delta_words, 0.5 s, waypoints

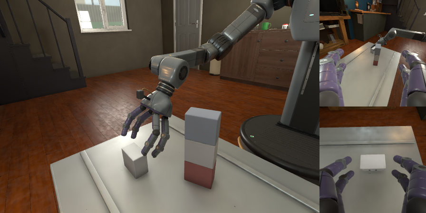R -85 323 455, -49 79 -38, -62 0 79, 110, tips 22 -65 176, 22 65 176, -22 65 176, -22 -65 176. L 382 56 208, -88 29 37, 37 -6 93, 151, tips 22 88 176, 22 -88 176, -22 -88 176, -22 88 176. Camera 846, -2 40 92, 100 5 0

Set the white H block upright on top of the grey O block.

R left 16 down 46 near 12 tipnear 1 ccw 1 close 17t500508500i500486500m500486500r500514500 L right 0
